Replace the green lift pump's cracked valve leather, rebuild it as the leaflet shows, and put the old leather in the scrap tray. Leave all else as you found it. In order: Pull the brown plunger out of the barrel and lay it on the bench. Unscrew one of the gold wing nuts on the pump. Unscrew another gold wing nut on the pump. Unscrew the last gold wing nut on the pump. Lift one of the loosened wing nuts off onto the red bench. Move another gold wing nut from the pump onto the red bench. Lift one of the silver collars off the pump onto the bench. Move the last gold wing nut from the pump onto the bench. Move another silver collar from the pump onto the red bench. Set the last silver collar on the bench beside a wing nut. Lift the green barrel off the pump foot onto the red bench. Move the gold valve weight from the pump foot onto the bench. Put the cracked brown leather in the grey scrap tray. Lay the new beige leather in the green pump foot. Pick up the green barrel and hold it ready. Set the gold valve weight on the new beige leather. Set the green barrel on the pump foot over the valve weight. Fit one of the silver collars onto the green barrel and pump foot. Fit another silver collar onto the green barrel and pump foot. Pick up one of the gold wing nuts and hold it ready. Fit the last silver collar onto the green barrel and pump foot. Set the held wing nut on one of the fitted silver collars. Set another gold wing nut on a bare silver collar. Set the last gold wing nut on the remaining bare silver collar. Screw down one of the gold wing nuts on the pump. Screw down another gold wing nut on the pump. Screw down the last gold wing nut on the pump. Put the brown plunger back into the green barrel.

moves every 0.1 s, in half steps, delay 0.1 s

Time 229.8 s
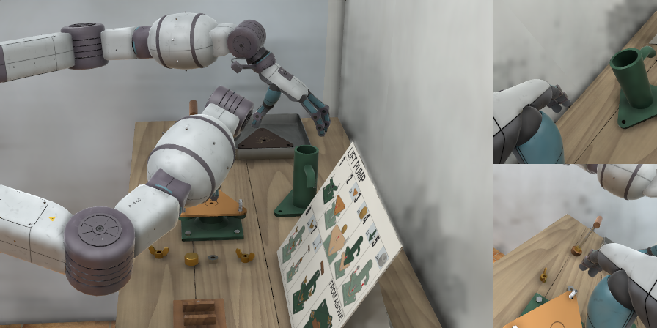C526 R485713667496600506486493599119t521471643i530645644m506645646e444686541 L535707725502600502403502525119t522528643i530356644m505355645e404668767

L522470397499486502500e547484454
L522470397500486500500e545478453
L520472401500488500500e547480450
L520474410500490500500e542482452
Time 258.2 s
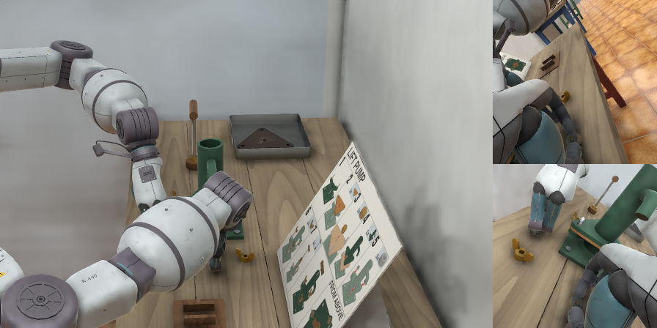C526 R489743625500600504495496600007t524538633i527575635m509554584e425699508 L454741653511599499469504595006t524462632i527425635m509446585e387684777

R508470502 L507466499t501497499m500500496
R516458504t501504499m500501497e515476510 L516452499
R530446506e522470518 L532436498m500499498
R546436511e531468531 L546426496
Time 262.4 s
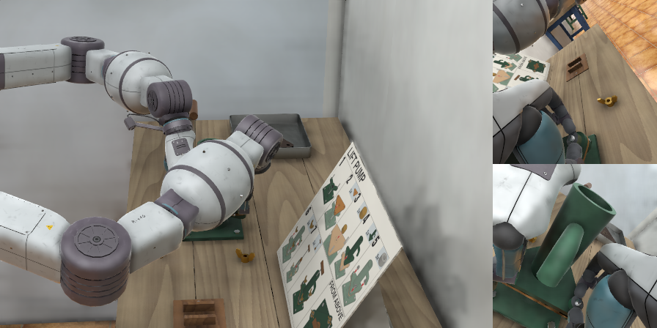C526 R503726656499600503495497600009t524537633i526576636m509555580e443690539 L473724652511599499468504595008t524463633i527424635m509445580e398678770

R500472491t500497500i499503500 L497470505500498500500t500503500i499496500m500500501
R497470479t500496500i499506500m500499505e499482479 L495462515500494500500t500504500i499494500m500501506e489476513
R493476456501498498500t500498500m500499509e491486460 L489462530498486499500m500500507e474474525
R491488433m500498509e481496444 L482466545497478501500i500497500m500500508e458478535
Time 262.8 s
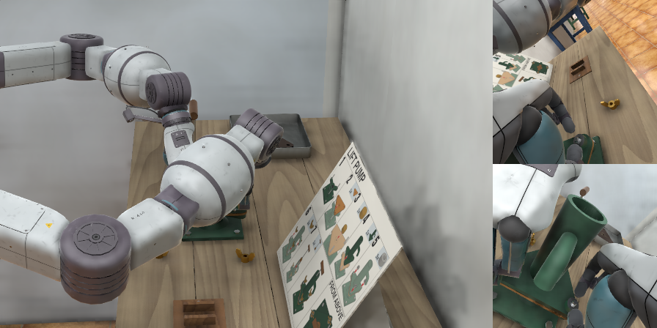C526 R503721653500600503495497600014t524533633i526580636m509555582e442687535 L472718654511599499465504594013t524466633i526419635m509446584e395674773

R488504411501498498500m500500507e469506427 L476474562496472503500m500500507e440482544
R487514400499496497500m500500505e461510421 L472480571498468504500i500499500
R485522395499496497500t501500500m500501503e458512419 L471488577498464504500m500500503
R482522402e456510422 L473488578498464504500
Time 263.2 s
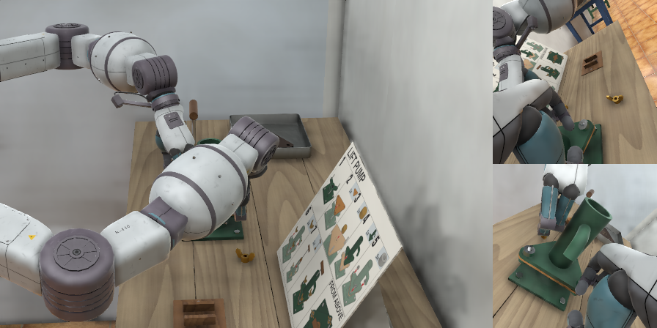C526 R501722634502600504493496600014t524534633i526582636m509554592e435688518 L467713667510600500446505584015t524467633i526417635m509446592e381670783

R468524421500496500500 L484496572498464504500
R452522452499496497500m500500501 L498506566498464504500
R431522486499496497500 L519522556498464504500
R416522512 L536534549498464504500
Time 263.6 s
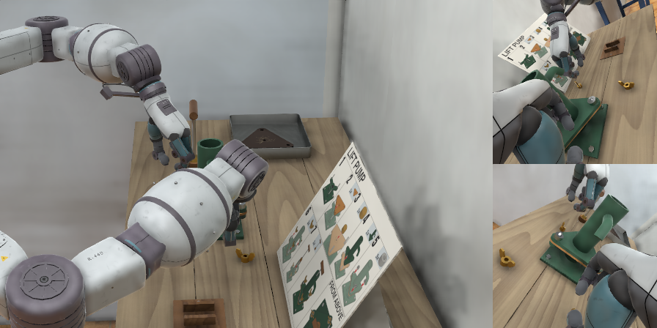C526 R493726620504600504491496599015t524533633i526582636m509554593e426691506 L464713682507600500426506567016t524467633i526417635m509446593e370670788

R405522529500496500500e477510475 L550542543499464502500
R404522537501496498500e481508479 L558548540499464502500
R406520536501496498500e485510486 L559550538499464502500
R417520532500496500500e488514492 L558550540499464502500
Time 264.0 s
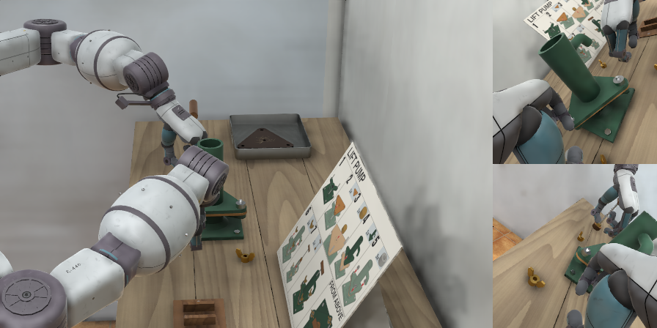C526 R471731627506600504488497599015t524533633i526582636m509554593e422694501 L476723692505600500410504542016t524467633i526417635m509446593e372673787

R439512523e493508496 L556546536499468502500
R461508516500498500500 L549540531498472499500
R481504506 L537530520500478500500
L523520512500484500500
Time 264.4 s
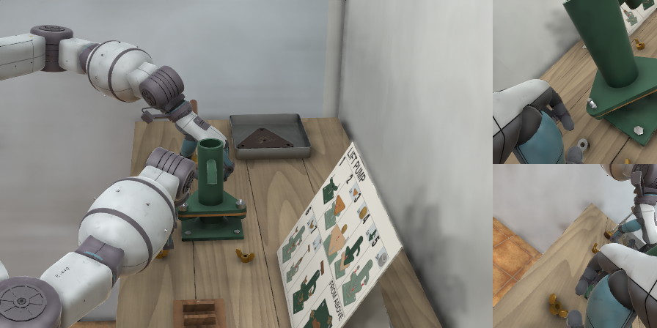C526 R462733630507600504486497599015t524533633i526582636m509554593e421695500 L485731698503600499403504524016t524467633i526417635m509446593e375676785

L513508506
hold
L500500500
hold
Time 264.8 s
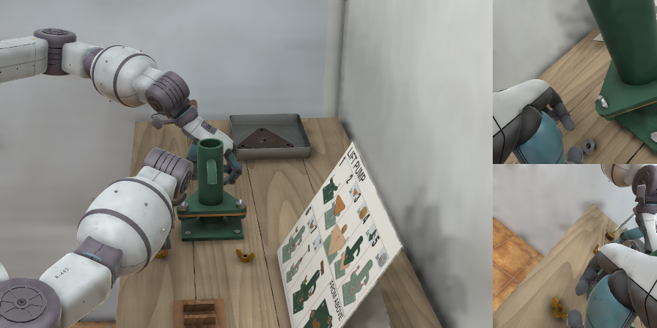C526 R462733630506600504486497599015t524533633i526582636m509554593e420695500 L487732700503600499402503519016t524467633i526417635m509446593e376677784

R500502500
R496506498 L500506496
R495512497 L499512493
R493522496 L498522490
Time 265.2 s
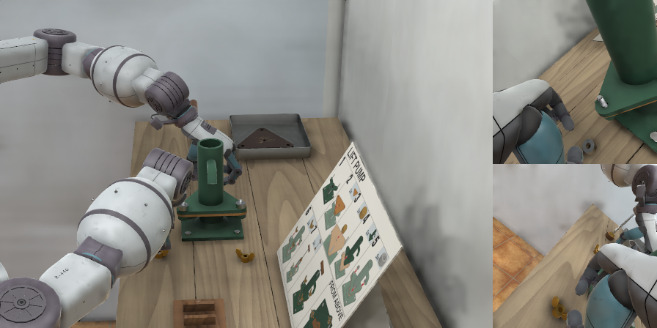C526 R461734630506600504486497599015t524533633i526582636m509554593e420696500 L487734699503600499402504520016t524467633i526417635m509446593e376678784

R491530496 L498530490
R493534496 L497534492e504506497
R495532497 L498530495
R496524498502500501500 L499520497501500498500
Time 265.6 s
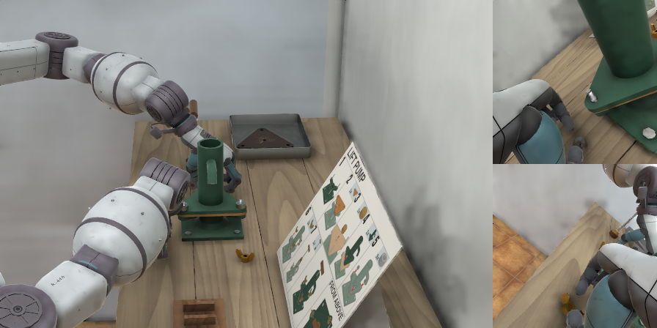C526 R460740629506600504486497599015t524533633i526582636m509554593e418699499 L487739697503600499402503520016t524467633i526417635m509446593e377679783

R498512499 L500514500
R500504500
hold
hold
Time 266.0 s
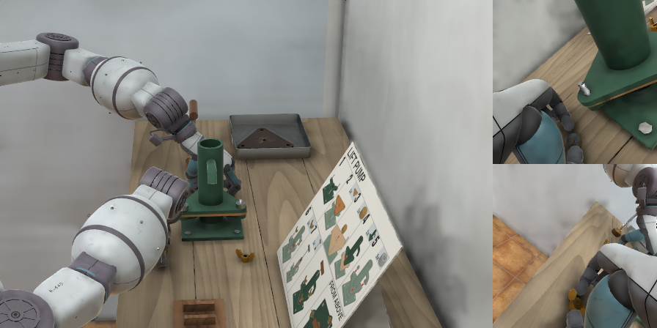C526 R459743629506600505486496599015t524533633i526582636m509554593e417699499 L487742697504600499402504520016t524467633i526417635m509446593e377680783

R503502499t500502500i501497500 L498502499t500499500i500501500
R503504499t500505500i501494500 L498504499t500496500i501505500
hold
Ri501495500 Lt500496501i500504501
Rt500502500i501495500 Li500504501
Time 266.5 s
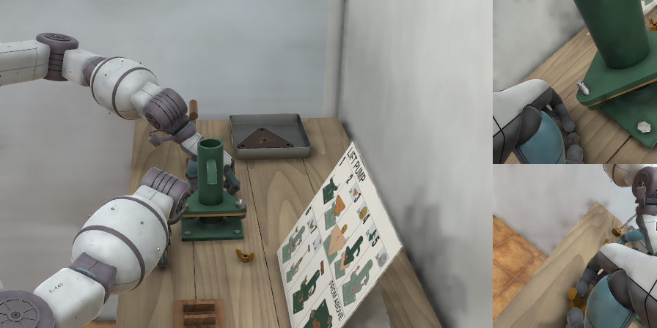C526 R460743629506600505486496599008t524538633i527577636m509554593e417700499 L487742697504600499402504520010t524464633i527421635m509446593e377680783

Ri500495500 Li500505500
Rt500502500i500498500 L500502500t500498500i501505500
Rt500500499i500499499m500500499 Lt500501500i500501500
Rt500502498i500497498m500500496 Lt500499499i500502499m500500499
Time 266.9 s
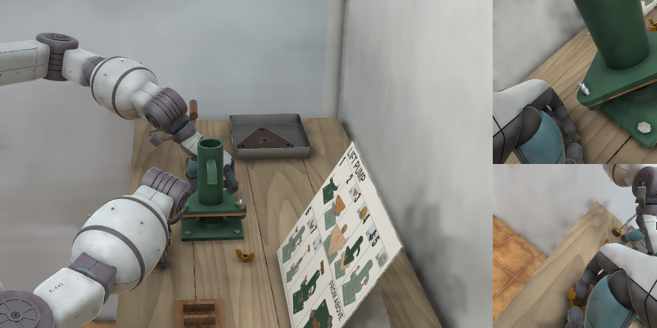C526 R459743629506600505486496599005t524539634i527574636m509554593e417700499 L487742697504600499402504520007t524463634i527425636m509446593e377680783

Lt500498498i500502498m500501496
R500500500t500504499i500496499m500500496
Rm500500496 Lt500496499i500504499m500500496
R500498500m500500496 Lm500500496
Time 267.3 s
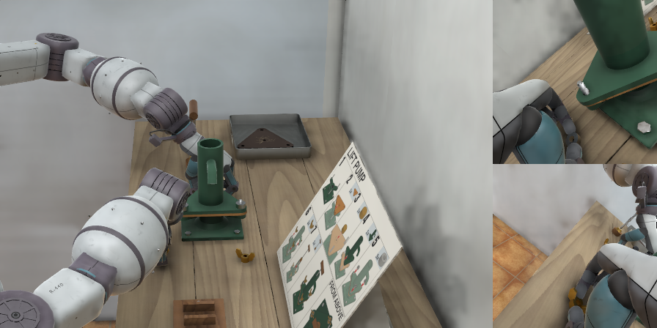C526 R460743629506600505486496599004t524539633i527573635m509554589e417700499 L487742697504600499402504520006t524463632i527425635m509446589e377680783

R500494500i501496499m500500496 L500494500m500500496
R500486500m500500496 L500486500m500500496
R504474506 L500468496
R506462514m500500496 L499450488t501496499m500500496
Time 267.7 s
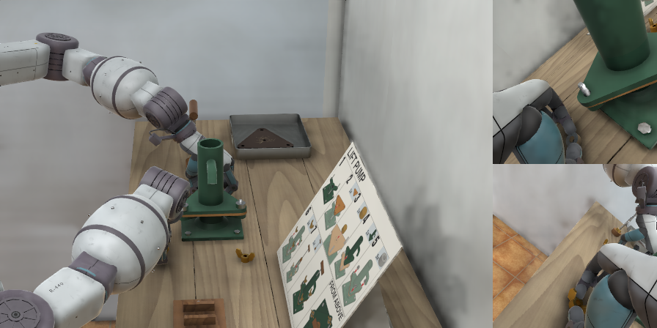C526 R460741629506600505486496599004t524539633i527572636m509554583e418699499 L487740697504600500402504520006t524462633i527426635m509446584e377680783

R514452529e531478527 L500432478
R521446544 L500424469
R529444559 L500424455501500503500m500499498e533472487
R533444568 L499434448e541474480
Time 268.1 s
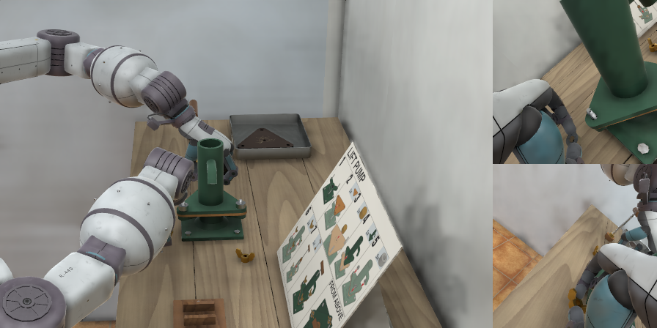C526 R464730638506600505486496599004t524539633i527572636m509554580e426695507 L486724690504600500402504520006t524462633i527426635m509446581e382675782

R534446566 L498456450e536484482
R530452562 L497478461
R524466550 L497494474
R518480536499500497500 L499502488
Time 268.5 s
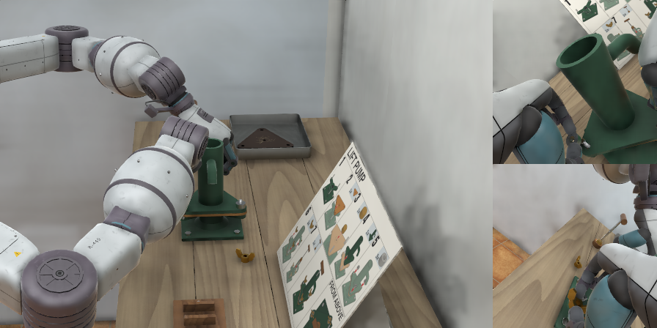C526 R470721650506600504486496599004t524539633i527572636m509554580e435691520 L486718682503600500402503520006t524462633i527426635m509445580e388673778

R509496518 L499506497
R504504506
hold
R500502500
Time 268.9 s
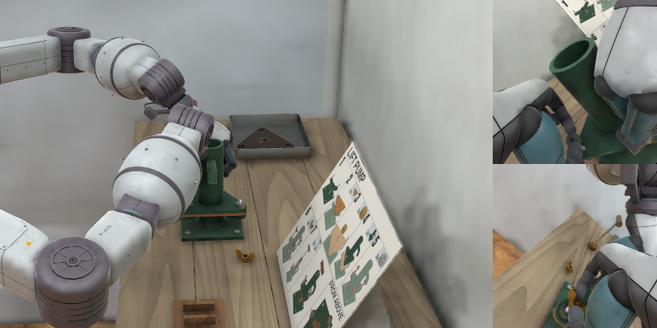C526 R471720653507600504486497599004t524539633i527572636m509554580e436691522 L486719682503600500402503520006t524462633i527426635m509445580e388674778

hold
hold
hold
L500502500
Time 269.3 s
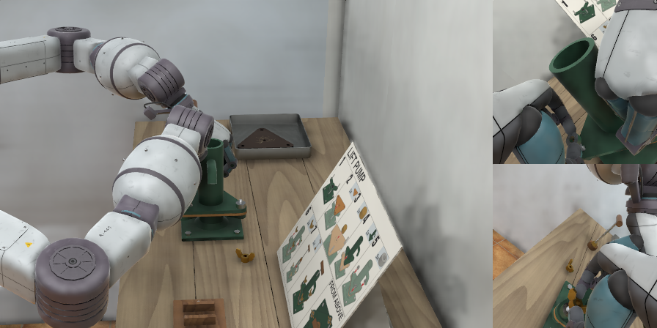C526 R471720653507600504486497599004t524539633i527572636m509554580e436691522 L486719682503600500402503520006t524462633i527426635m509445580e388674778

L500506500
L499510502
L499514502
L497514501
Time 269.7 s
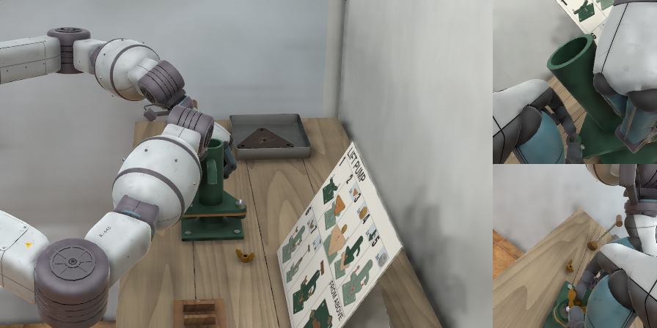C526 R471720653507600504486497599004t524539633i527572636m509554580e436691522 L486721682503600500402503520006t524462633i527426635m509445580e387675778

L498516499
L500514500
L500514500
L500512500
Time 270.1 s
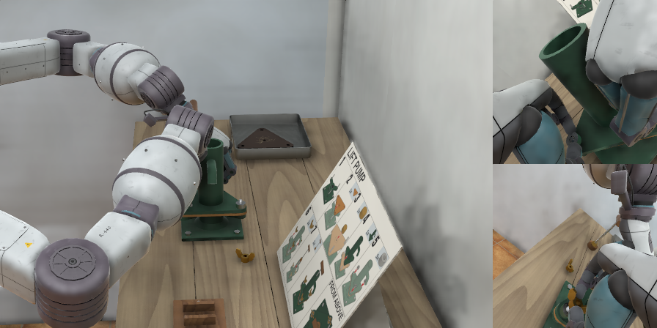C526 R471720653507600504486497599004t524539633i527572636m509554580e436691522 L485724682503600500402503520006t524462633i527426635m509445580e387676778

L500510500
L500506500
hold
hold
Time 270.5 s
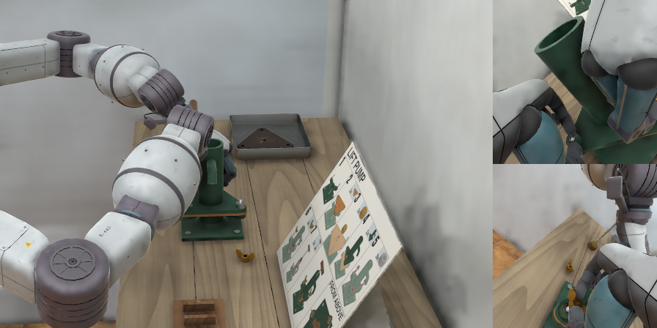C526 R471720653507600504486497599004t524539633i527572636m509554580e436691522 L485725682503600500402503520006t524462633i527426635m509445580e387677778

R500502500 Lt500498499i500502499
R500504500 L500500500t500501500i500501500
R503508499 Li500499500
R503510499 L500498500t500501500
R500512500 L500490500t500501500i500498500
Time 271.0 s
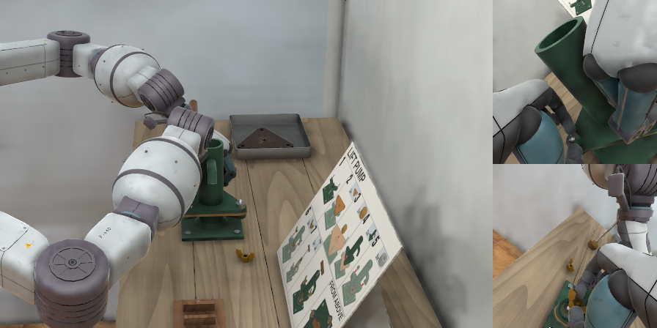C526 R472721653507600504486497599004t524539633i527572636m509554580e436691522 L485725682503600500402503520008t524464633i527425635m509445580e387677778

R500512500 L500480500
R500510500 L494472504498496499500t500505500i499495500m500500501
R500508500 L484470510500492500500t500504500i499493500m500501506e492482507
L471482519500484500500t500501500m500501509e479486516
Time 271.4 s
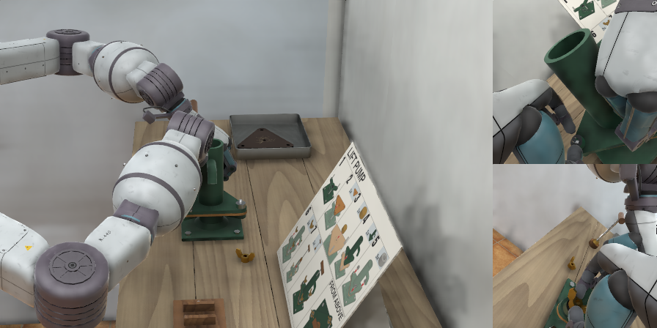C526 R472723653507600504486497599004t524539633i527572635m509554580e436692522 L484720683503600499402503517014t524468633i526420636m509445581e386675779

L458500526500476500500m500501509e471494519
L446528533500468500500m500500507e463508520
Rt501503499m500501499 L442546536500464500500e465512516
L446552533502464501500m500499503
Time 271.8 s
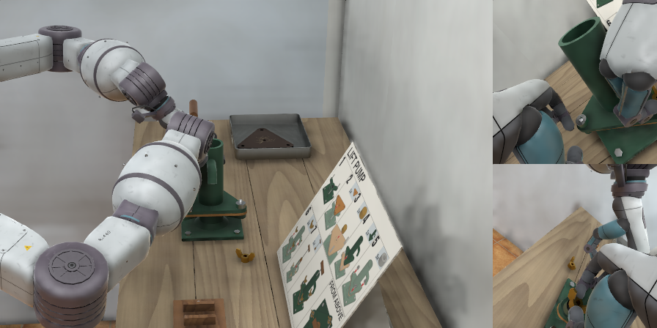C526 R472723653507600504486497599004t524539633i527572635m509555580e435692522 L473724689504600500400504496014t524466633i526417636m509446591e379675783

L452548530502468501500
L463536520502476501500
L475526514501484503500
L489512508
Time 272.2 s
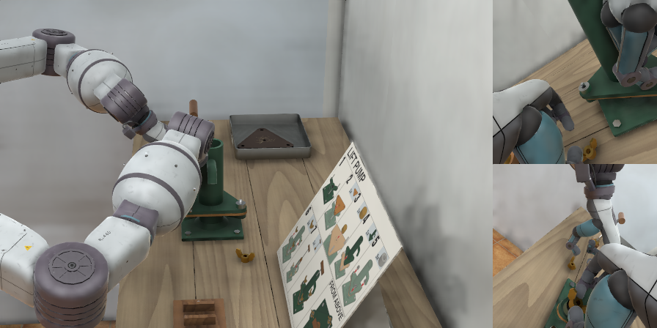C526 R472723653507600504486497599005t524539633i527572635m509555579e435692522 L465732694503600501403504478015t524466633i526417636m509446593e375678785

L496506503500498500500
hold
L501500498
hold
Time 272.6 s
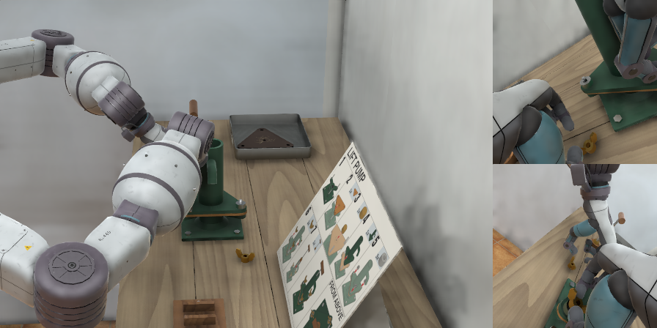C526 R472723653507600504486497599005t524539633i527572635m509555579e435692522 L465732694504600501403504477015t524466633i526417636m509446593e374678785

hold
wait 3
R500502500t501502500i500498499 L502506496
Rt500499500i500499500 L504514493
R500500500i500501500 L503524490
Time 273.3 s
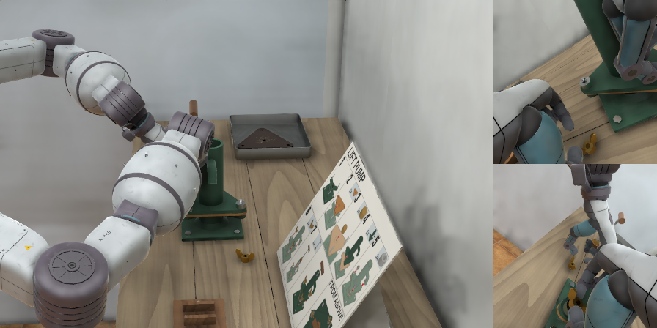C526 R472723653507600504486497599005t524539633i527572635m509555579e436692522 L465733694503600501403504477015t524466633i526417636m509446593e375679785

L502530492
R500492500t500499500i500501500 L501532494
R499484497t500499500i500502500 L500530496
R499470493t500495500i499506500m500500501e502480492 L499522497
